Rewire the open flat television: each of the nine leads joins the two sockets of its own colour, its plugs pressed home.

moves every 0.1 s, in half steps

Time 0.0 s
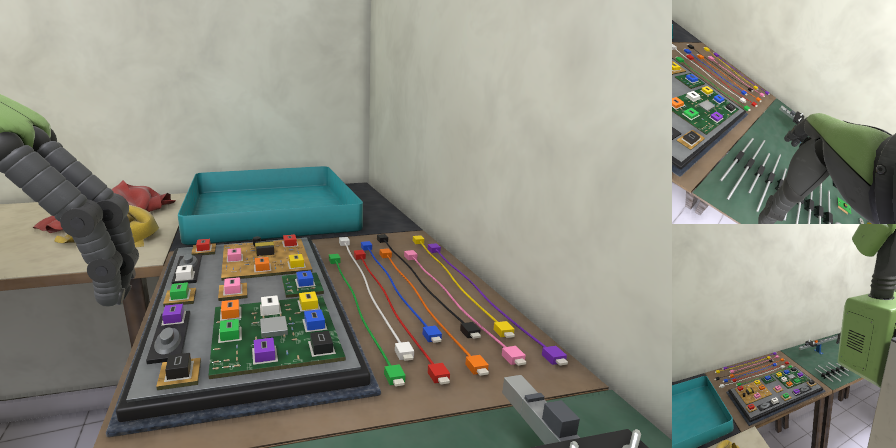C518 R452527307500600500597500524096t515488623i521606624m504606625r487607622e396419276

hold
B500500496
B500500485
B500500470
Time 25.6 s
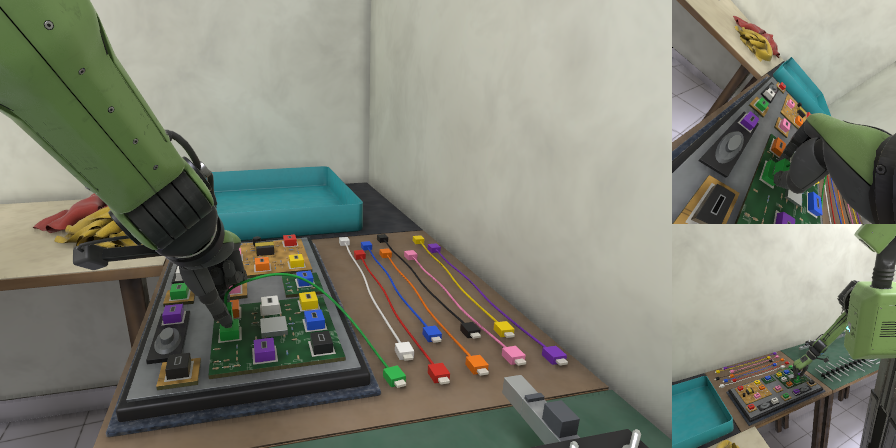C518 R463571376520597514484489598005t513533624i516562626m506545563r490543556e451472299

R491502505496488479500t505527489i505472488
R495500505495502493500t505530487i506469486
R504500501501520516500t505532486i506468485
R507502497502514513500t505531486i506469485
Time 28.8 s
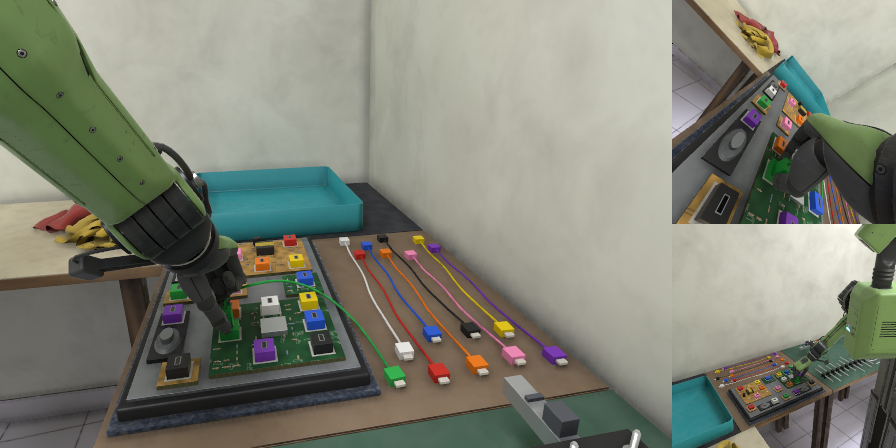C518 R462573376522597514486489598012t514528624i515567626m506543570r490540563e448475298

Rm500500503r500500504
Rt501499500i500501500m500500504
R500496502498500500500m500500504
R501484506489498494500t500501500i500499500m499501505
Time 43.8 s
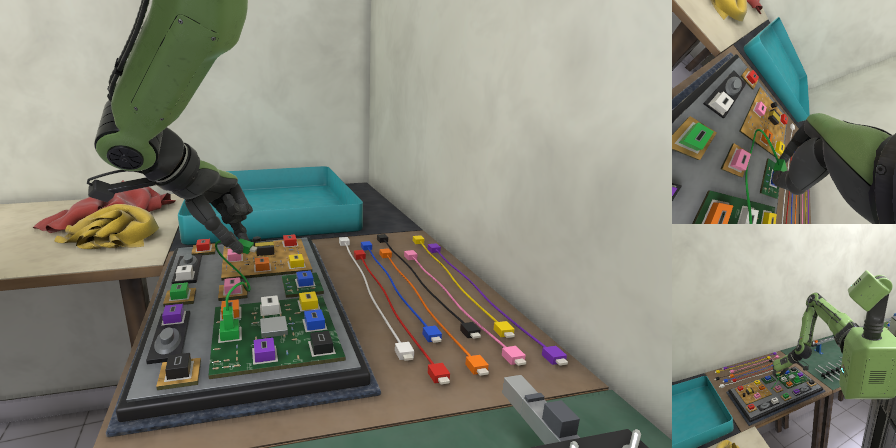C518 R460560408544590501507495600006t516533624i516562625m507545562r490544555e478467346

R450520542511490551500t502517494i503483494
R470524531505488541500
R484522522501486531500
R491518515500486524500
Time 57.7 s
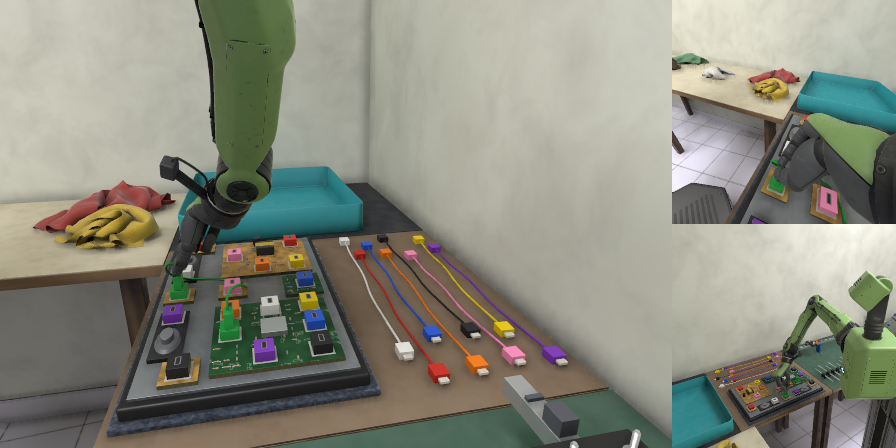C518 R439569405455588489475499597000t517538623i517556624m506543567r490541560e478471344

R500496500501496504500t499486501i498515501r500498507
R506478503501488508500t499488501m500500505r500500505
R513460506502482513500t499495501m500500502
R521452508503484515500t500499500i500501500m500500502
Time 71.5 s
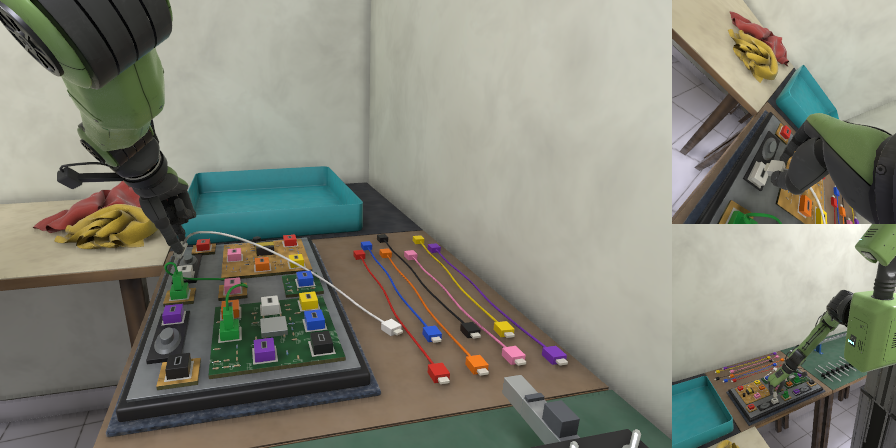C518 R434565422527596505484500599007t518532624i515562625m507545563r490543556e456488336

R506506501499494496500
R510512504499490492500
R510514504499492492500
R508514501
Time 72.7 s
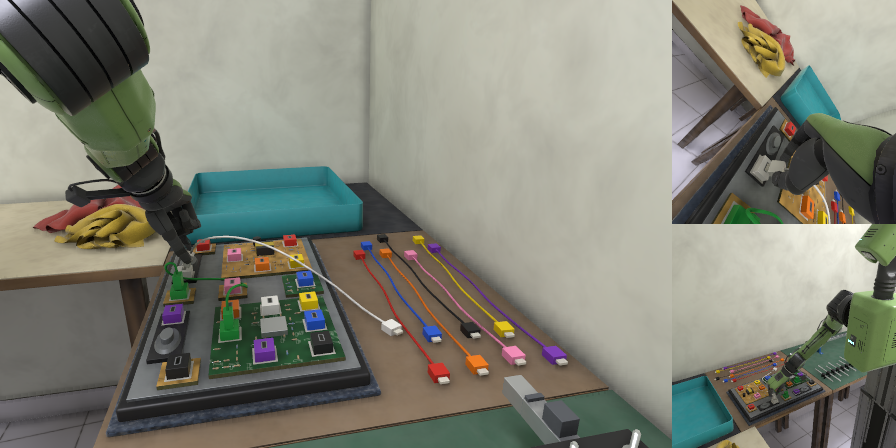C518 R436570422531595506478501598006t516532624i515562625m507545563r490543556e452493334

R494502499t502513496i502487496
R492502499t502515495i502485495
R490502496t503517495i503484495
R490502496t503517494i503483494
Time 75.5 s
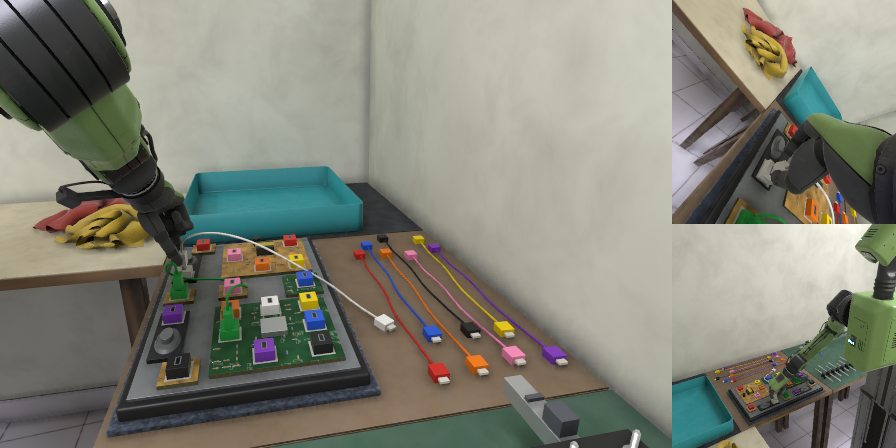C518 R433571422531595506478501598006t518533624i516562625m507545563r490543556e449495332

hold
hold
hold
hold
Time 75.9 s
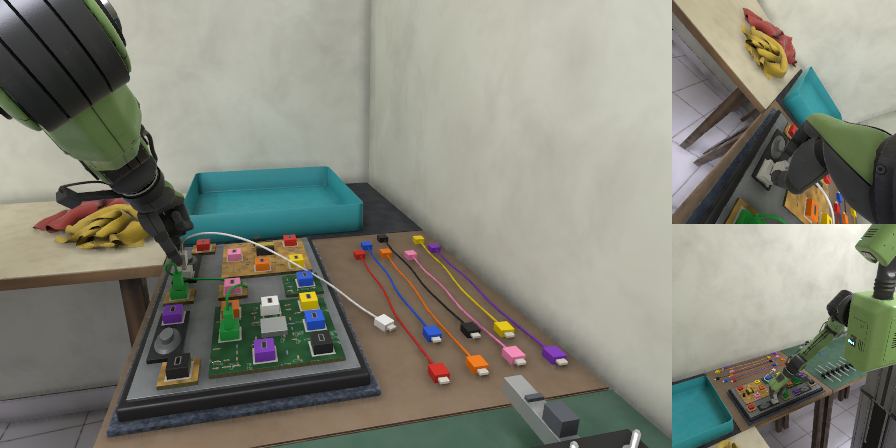C518 R433571422531595506478501598006t518533624i516562625m507545563r490543556e449495332

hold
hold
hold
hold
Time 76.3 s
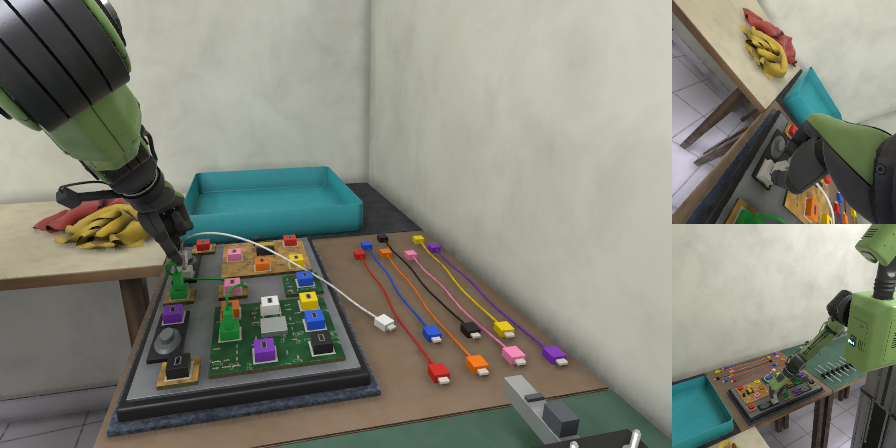C518 R433571422531595506478501598006t518533624i516562625m507545563r490543556e449495332

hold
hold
Rt501515495i502484494
Rt500509498i501490497m500500499
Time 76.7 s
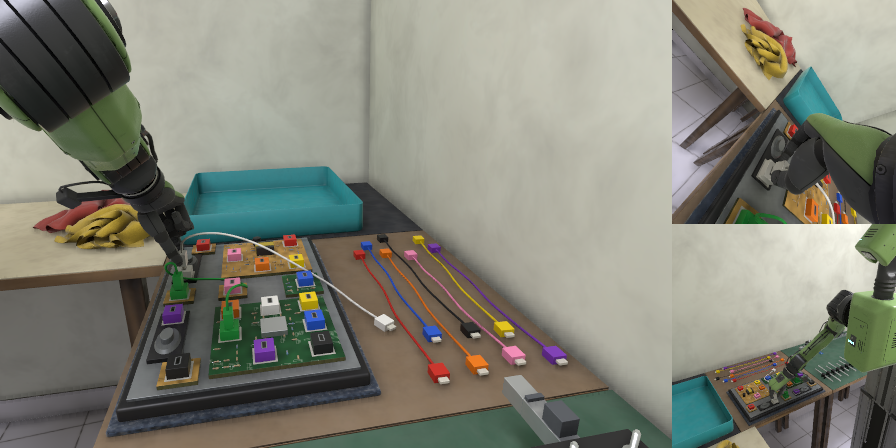C518 R433571422531595506478501598006t518533624i516562625m507545563r490543556e449495332

Rt500511497i501488496
Rt500512496i502487496
R500500500500498498500t500513496
R498500502501492496500
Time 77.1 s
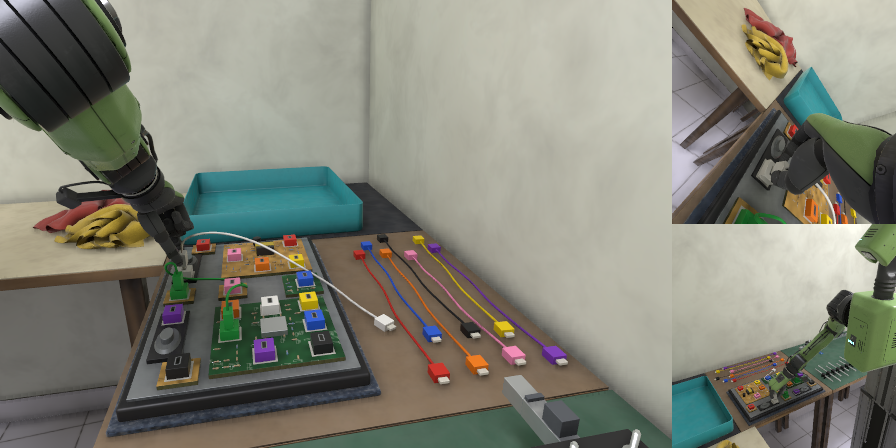C518 R433571422532595506477501597006t518532624i515562625m507545562r490543556e449495332

R498502502499498496500
R498502502496510499500
R502502498499514506500t501515495i503485495
R507502493502510513500t501517495i503483494
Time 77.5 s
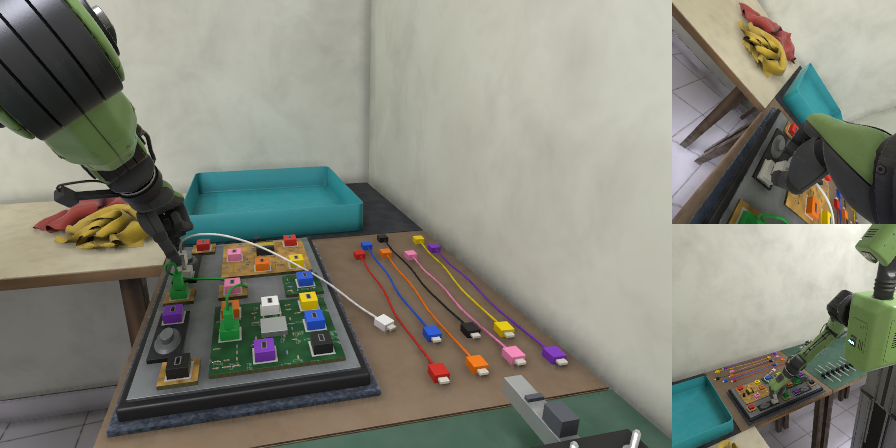C518 R433571422530595504482501598006t518533624i516562625m507545562r490543556e447497332

R510504490504498511500t501513496i502486495
R508506491505486507500t501516495i502483494
R500504498501484494500t501519493i503480492
R495506505496490479500t501522492i504477491
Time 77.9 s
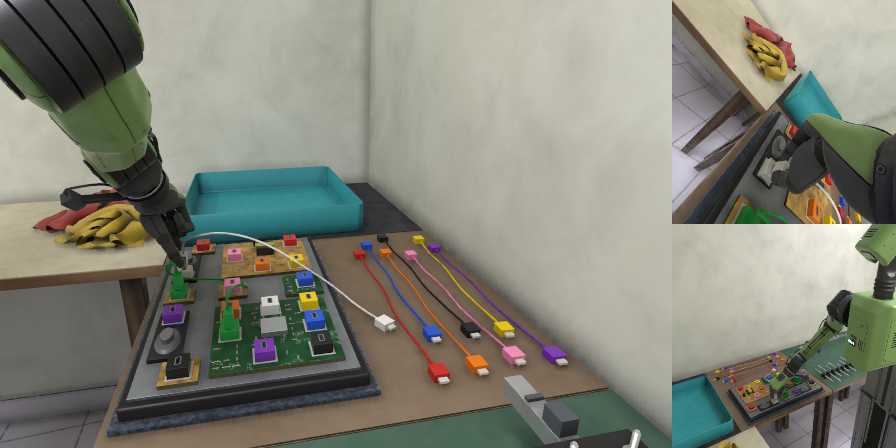C518 R433571421530595508475499597005t518533624i515562625m507545562r490543556e451492332

R497504506495502491500t502525490i505475489
R506504501502518514500t502528488i505472488
R509506497502514513500t503529488
R503508494494496491500i505472487
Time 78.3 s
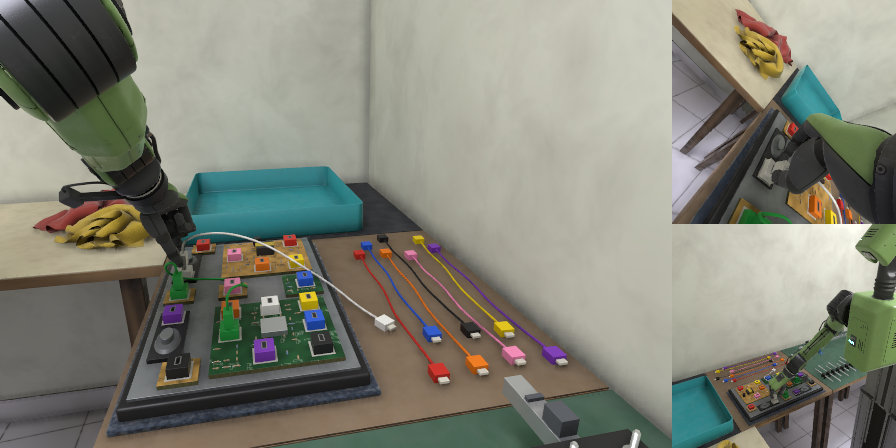C518 R434571421528596506481500598005t518534624i516562625m507545562r490543556e450494333

R501510496t502528488
R502510498500498498500
R507508497501502504500
hold
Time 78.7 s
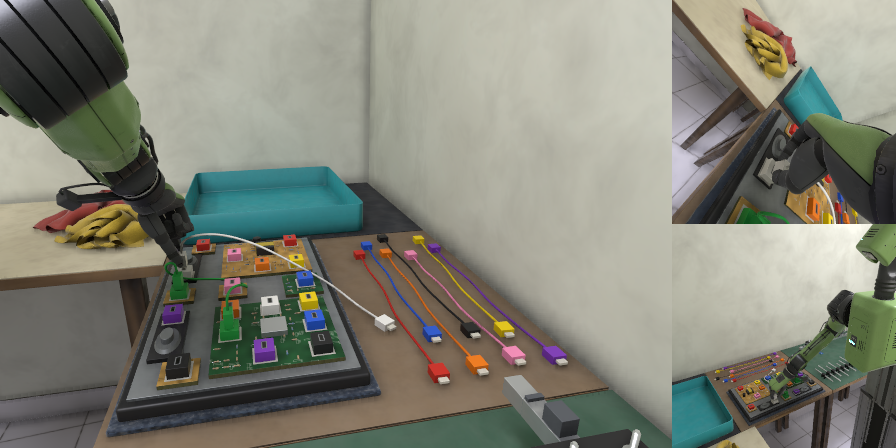C518 R433571421530595506479500598005t517534624i517562625m507545562r490543556e449495332

hold
R505508497500500500500
hold
Rt504527488
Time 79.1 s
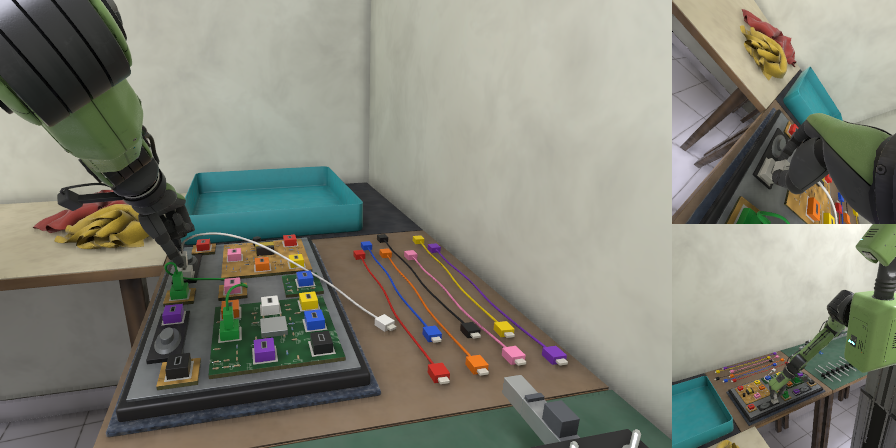C518 R433571421530595506479500598005t517534624i517562625m507545562r490543556e449494332

Rt504528488i504470486
hold
Rt504529487
R503508496497496493500
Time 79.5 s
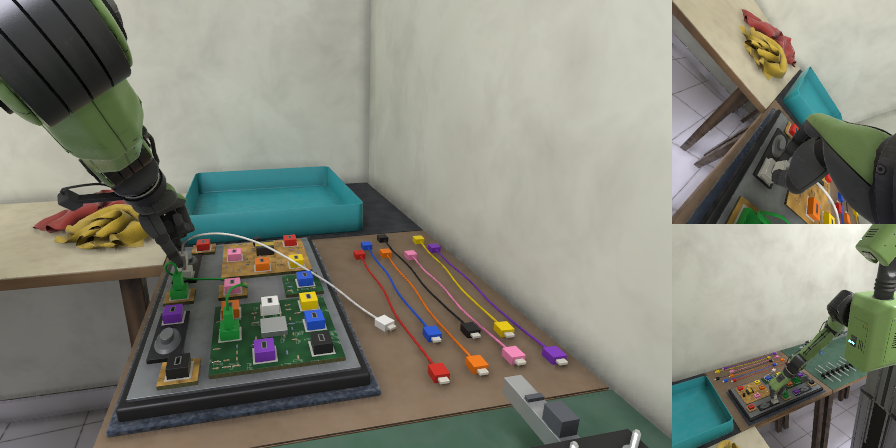C518 R433571421530595507479500598005t518534624i515562625m507545562r490543556e449494332

R501508494494490487500
R504506499497498495500i506471486
R508506503504516513500
R508508501502516511500
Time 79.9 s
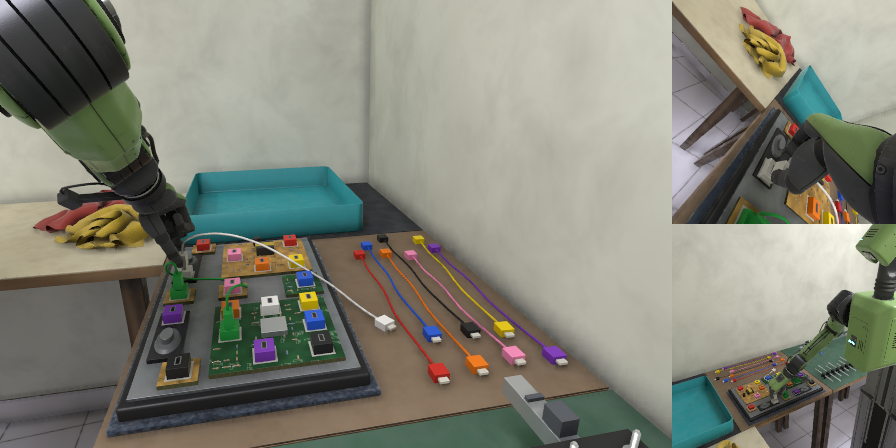C518 R434571422529596506481500598005t518533624i515561625m507545562r490543556e449495332

R504512501495506495500
R505514497495498493500
R508514491502494502500
hold
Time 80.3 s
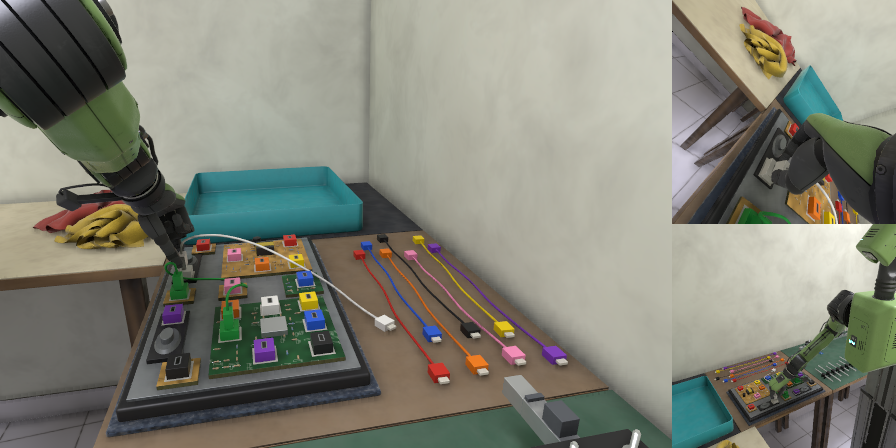C518 R433571421530595506479500598005t518533624i515562624m507545562r490543556e449495332

R509516495498498498500
hold
Rt501530486
hold
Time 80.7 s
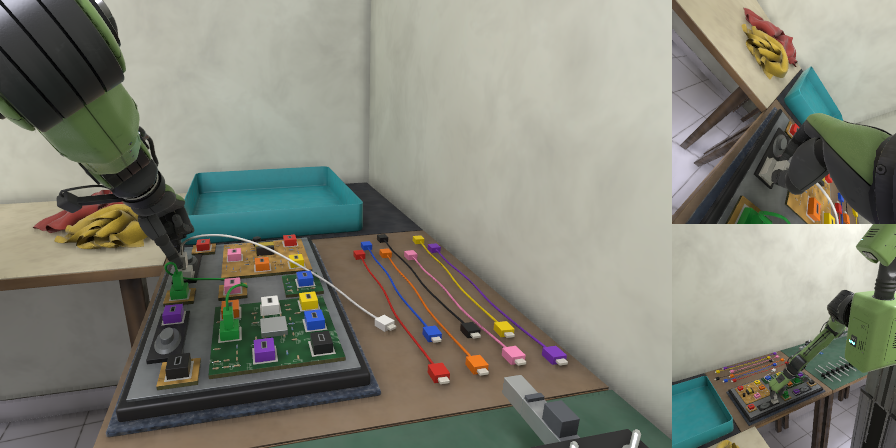C518 R433572421531595506478501598005t517533624i515562624m507545562r490543556e448495332

hold
hold
hold
hold
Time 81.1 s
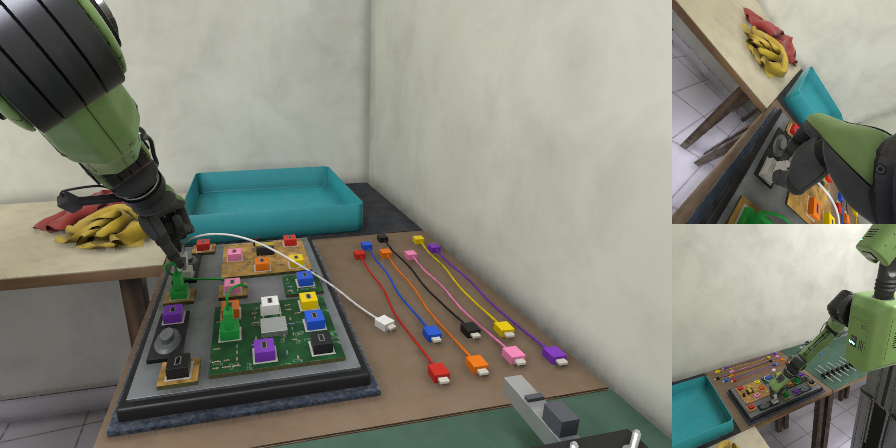C518 R433572421531595506478501598005t517534623i515562624m507545562r490543556e448495332

R507512495497498495500t503532485i506468485
R503512494493490484500i506468484
R501512496490486478500
R504510499495500493500t503533485
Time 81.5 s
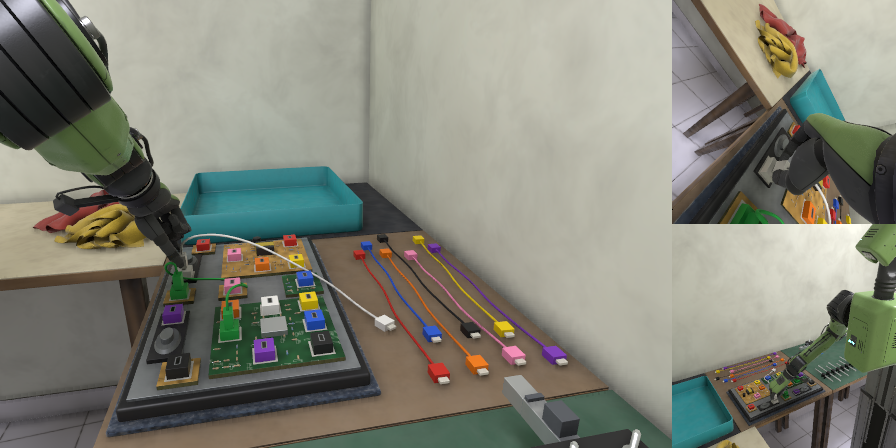C518 R433572421539592505473506596005t517534623i516562625m507545562r490543556e445498332

R510510502502516511500
R508512501499514506500
R506516499493502493500
R507518493495496495500
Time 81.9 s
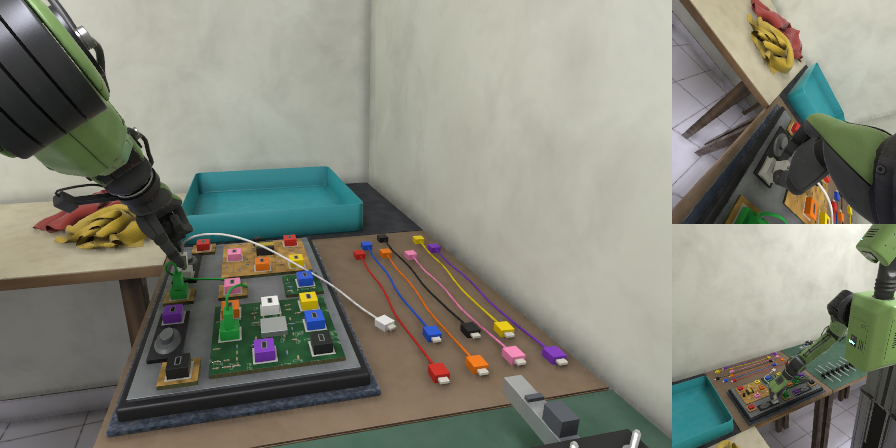C518 R433572422537593502478506597004t516534623i516562625m507545562r490543556e444500332

R512518490502494502500t505533485i506467484
R514518492502496502500
R511518494496498497500t503533484
hold
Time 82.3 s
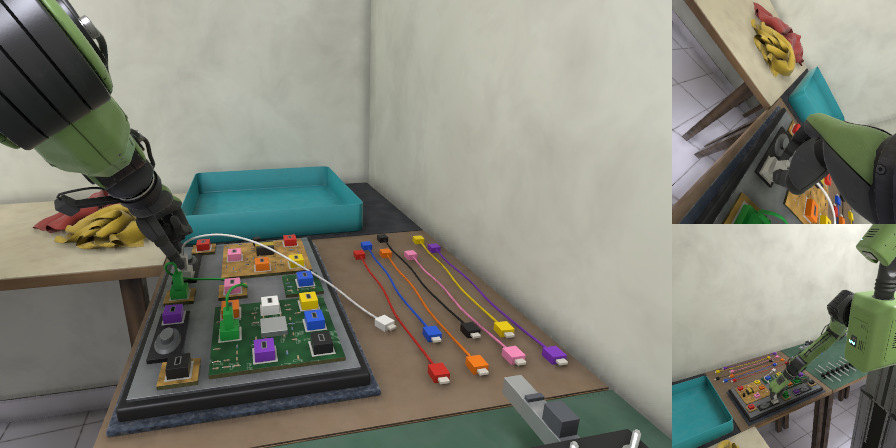C518 R433573421537593505475505597004t516534623i515563625m507545562r490543556e445498332

R509516495496500497500
hold
hold
R505508497
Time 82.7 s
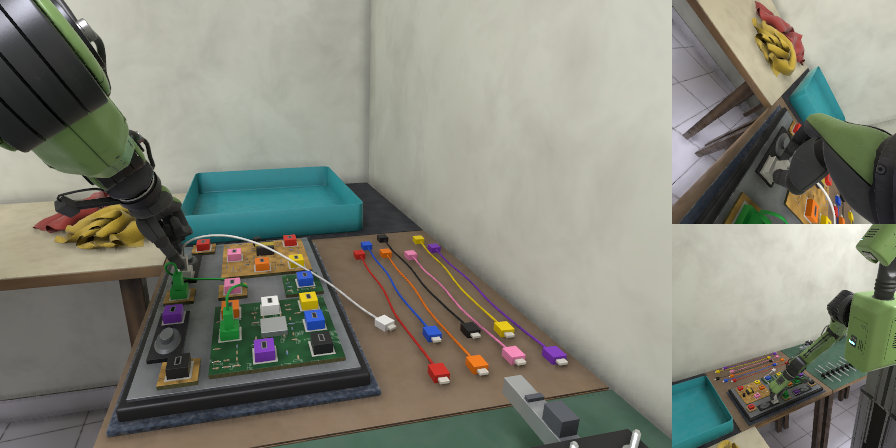C518 R433573421537593505475505597004t516535623i515563625m507545562r490543556e445499332

R502504500500500500500t502525490i505474489
R502502500t501509497i502491497
Rt500499500i500501500
Rt500498500i500502500
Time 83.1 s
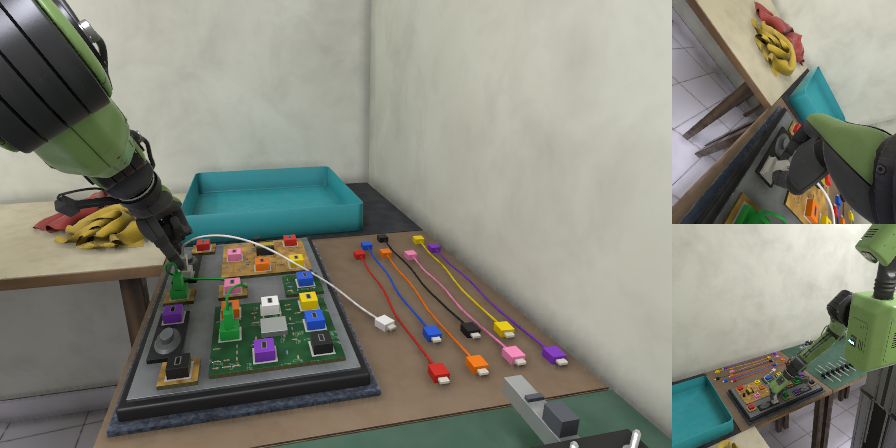C518 R433573421537593505475505597006t517533624i515564625m507545562r490543556e445499332

Rt500497500i500503500
Rt500497500i500503500
hold
R498500500t500497500i500501500m500499502r500499502
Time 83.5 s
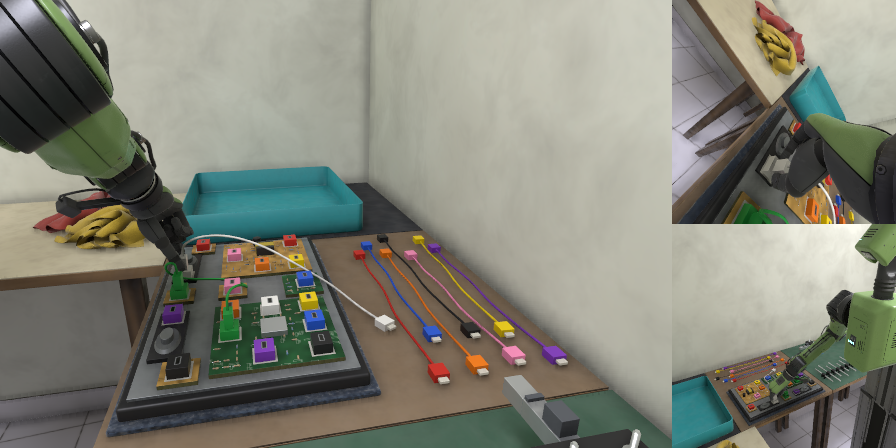C518 R433573421537593504475505597011t516530624i515568625m507545562r490543556e445499332

R498498500502502502500t499497500i500499500m500499506r500499505
R504486501506510513500i500499500m500498507r500497506
R508476503508518524500t499502501i500497500m499500510r500498508
R508476503505514519500i500496500r500499506
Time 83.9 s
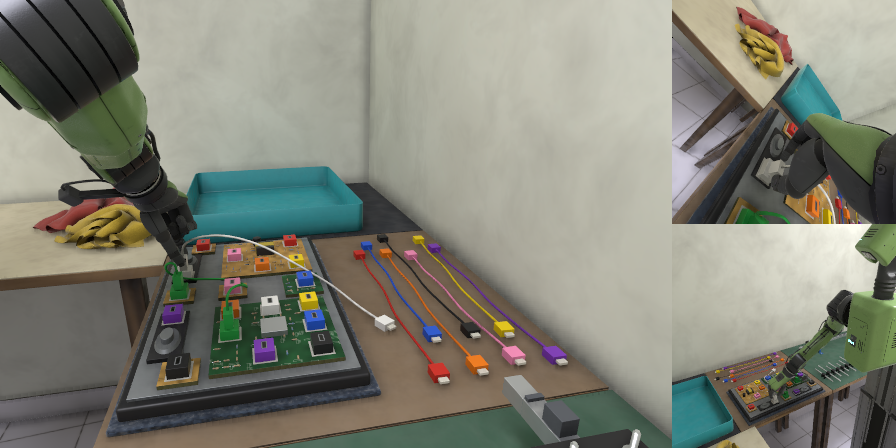C518 R434570422527596505483499599011t515528624i515566625m506543572r490540564e450494333

R502482500t499507500i500492500
R500490500t500503499i500497499
R500494500500500500500t501515496i502486496m500500498r500500498
R500498500t500503500i500496500m500500501r500500501
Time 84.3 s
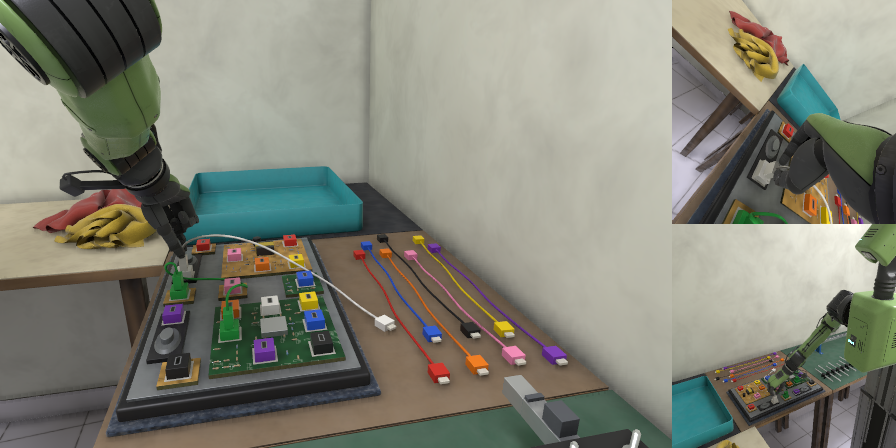C518 R434568422525597505484499599001t515535623i516559624m506544574r490540566e454490335

R500504500t500500501i500500501m500500501r500500501
R500506500t499498502i499502502m500500501r500500501
R500506498t501510496i502490496m500500498r500500499
R502506498t503525490i505476489m500500497r500500497
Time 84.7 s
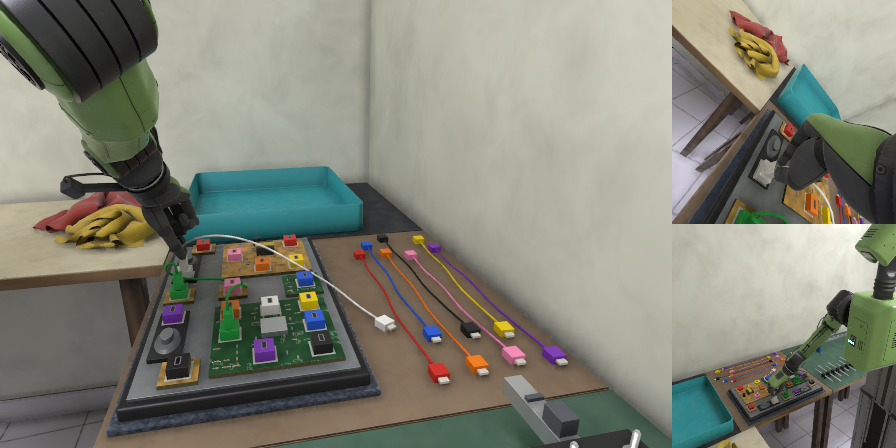C518 R434569422525597505484499599000t515540623i516557625m506544573r490540566e454490334

R505508497t500503499i501495498m500499500r500500499
R505510497t500505499i501494498m500500499r500500499
R507512497t500506499i501492498m500500498r500501499
R507512493t501507498i502491497m500500497r500501497
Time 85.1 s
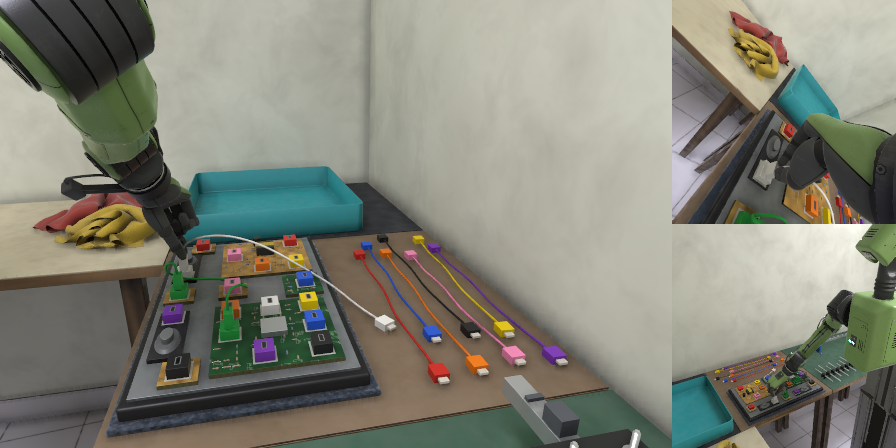C518 R434569422525597506484498599000t515539624i516556625m506544571r490541564e453491334

R508514491t501509497i502490497m500500497
Rt501510496i502488496m500500497r500500497
Rt501512496i502487495m500500497r500500497
R507514493m500500497
Rt501510497i502489496m500500497r500501497
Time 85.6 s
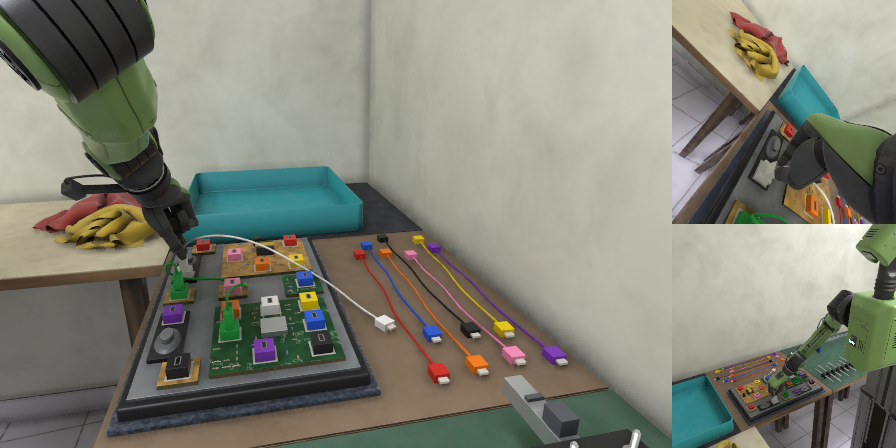C518 R434569422525597506483498599000t515539624i516556625m506544568r490541560e453491334

Rt501509497i502490497m500500497
Rt501507497i501492497m500500497r500501498
Rt501506498i501492498
R505510495t501502499i501497499m500500501r500500501
R503506496t500493500i499506500m500500502r500499505
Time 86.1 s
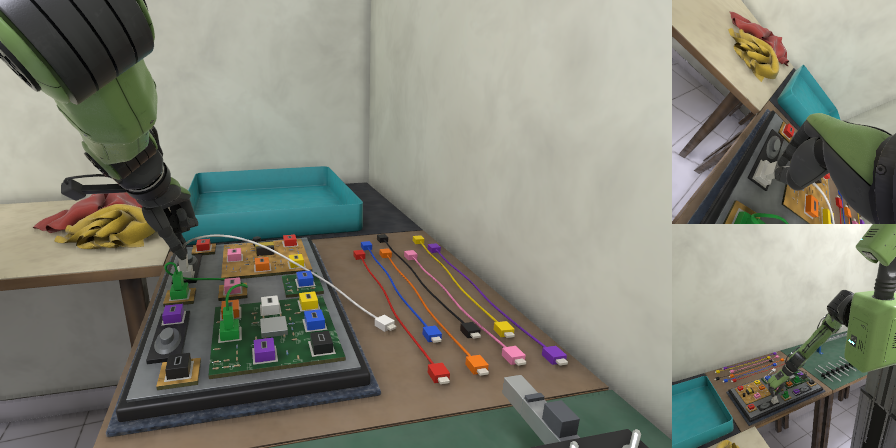C518 R434569422525597506484498599000t515539624i516556625m506544564r490542557e453491334

R502502498500500500500t500487501i499512500m500500506r500498508
R498496498500498500500t500486501i499513501r500498507
R492474497499486496500t500489501i499511501m500500503
R487450496497476491500t500496500i499503500m500500502r500500502
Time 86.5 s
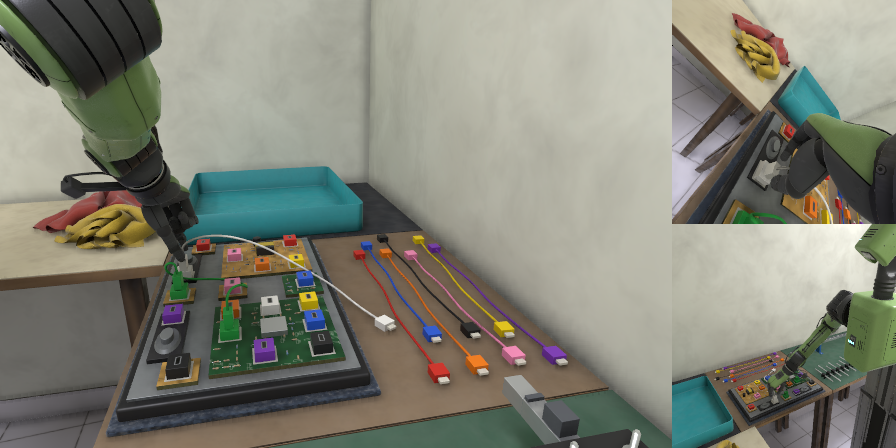C518 R434567422526596507480499598016t515525624i515568626m506544570r490540565e456488335

R484432497494486497500t500499500m500500502
R484426497491504506500t500501500i500499500m500500502
R488434498488518510500m500500502
R492446501488524510500m500500502
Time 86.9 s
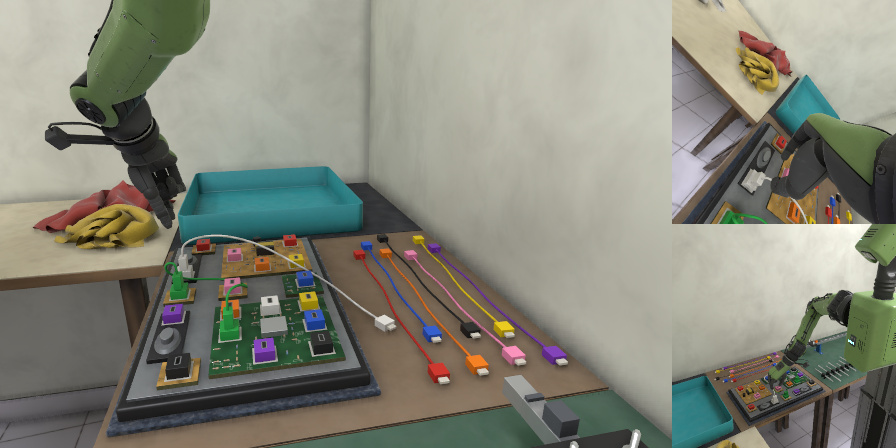C518 R431552421524597501479504598017t515525624i515569626m507544572r490540566e470467351

R498460500489518502500
R500472500490506496500m500500502
R498478500491500492500
R496480501492498490500
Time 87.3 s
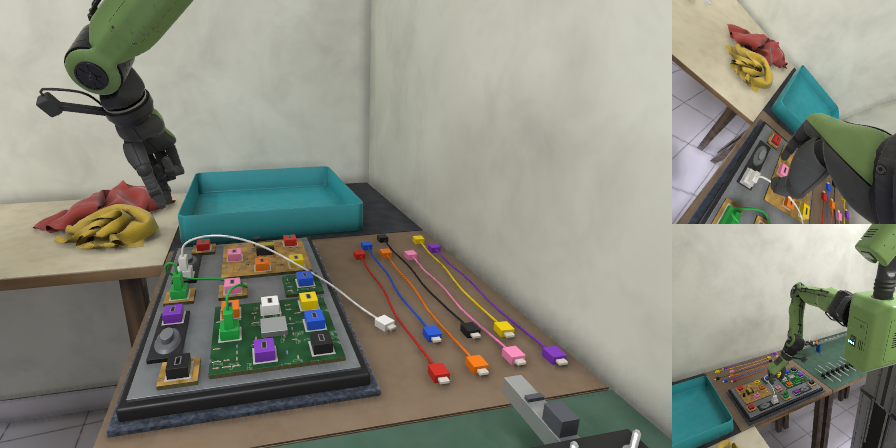C518 R430545421525597492486511598016t515525624i515569626m507543574r490540566e474449374

R504480503495500485500
R509482506495502481500
R508490503498502487500
hold
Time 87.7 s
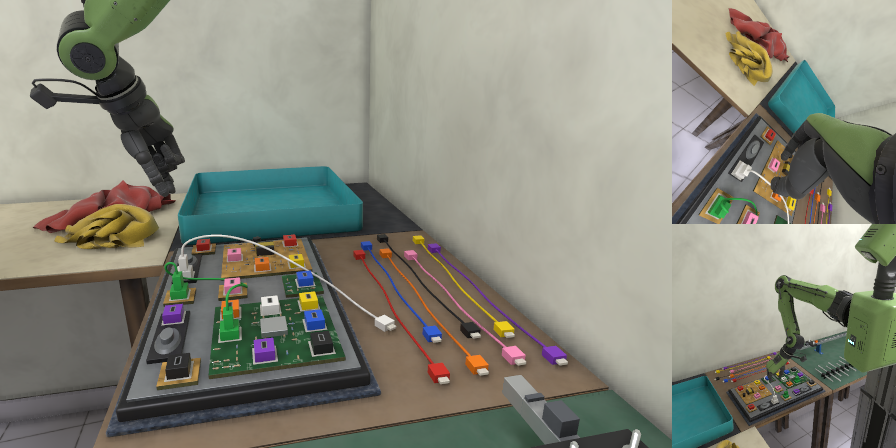C518 R431542422535593489488516598016t515525624i515569626m507543574r490540566e470440394

hold
hold
hold
B500500501
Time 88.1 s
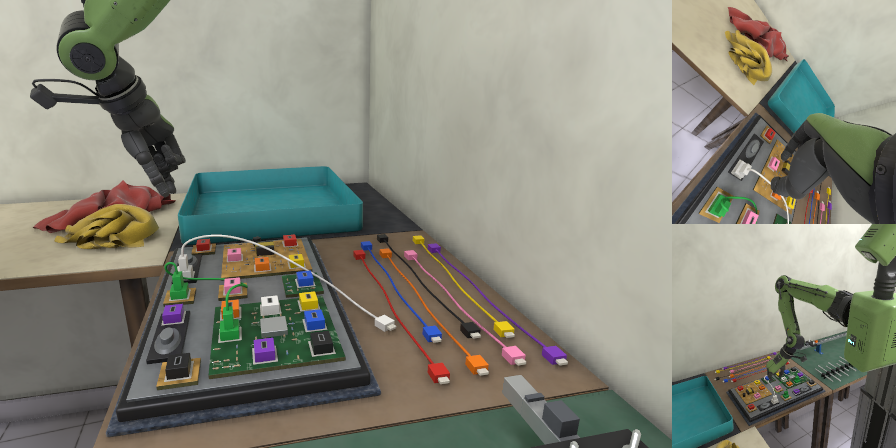C518 R432542421535593489488516598016t515525624i515569626m507543574r490540566e470440394

B500500509
B500500523
B500500540
R497500504 B500500554
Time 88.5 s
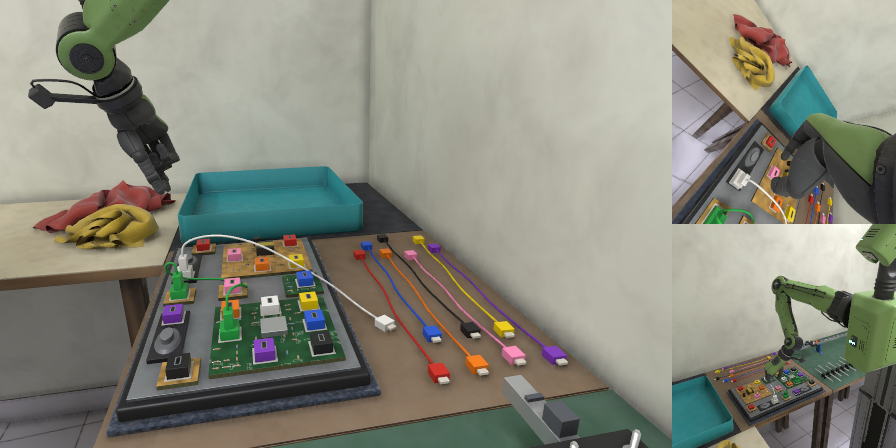C518 R427542426535593492482516597016t515525624i515569626m507543574r490540566e467440401

B500500563
B500500568
R498498500 B500500570
B500500567
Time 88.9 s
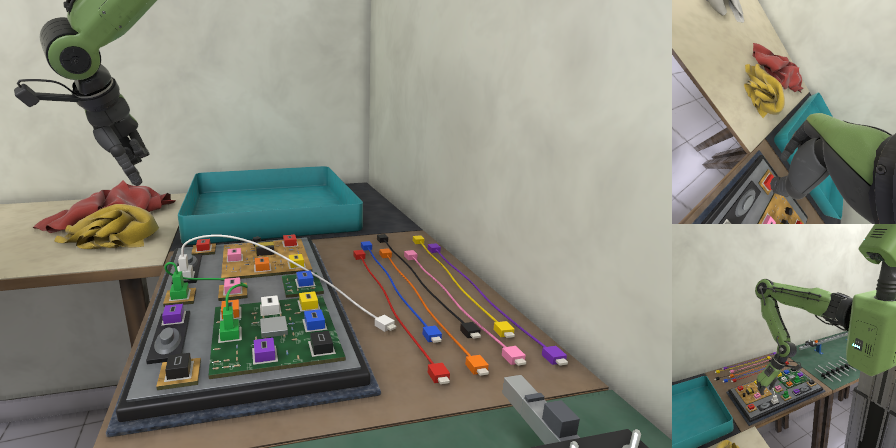C518 R409542441536593499463516592016t515525624i515569626m507543574r490540566e453439425

B500500559
B500500548
B500500533
R502500498 B500500517
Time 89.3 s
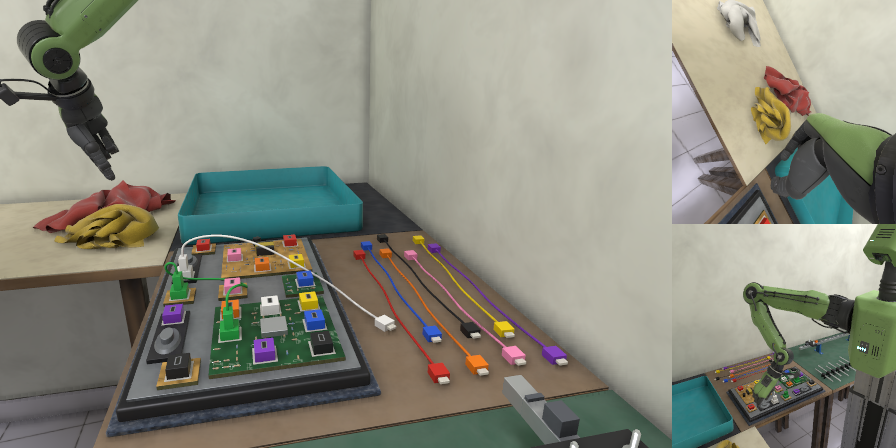C518 R395542449536593504451516586016t515525624i515569626m507544574r490540566e440439440

hold
R502500498
hold
R500500500
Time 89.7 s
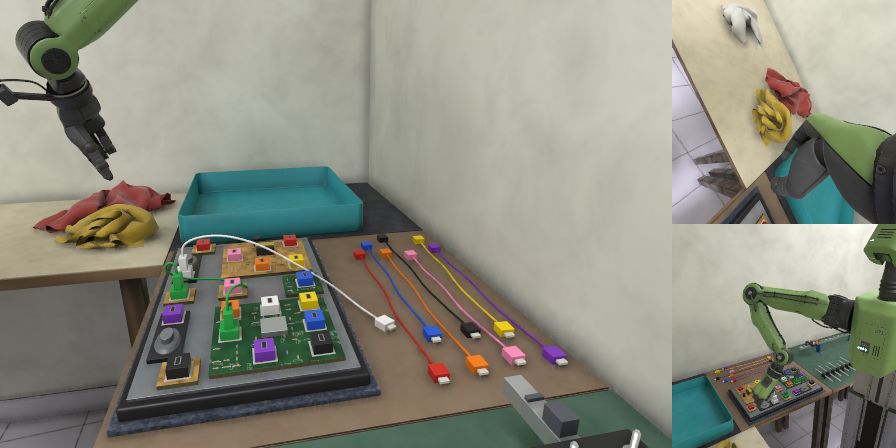C518 R394542449536593504449516585016t515525624i515569626m507544574r490540566e440439440

hold
hold
R523502494505514497500
R549504488507530493500
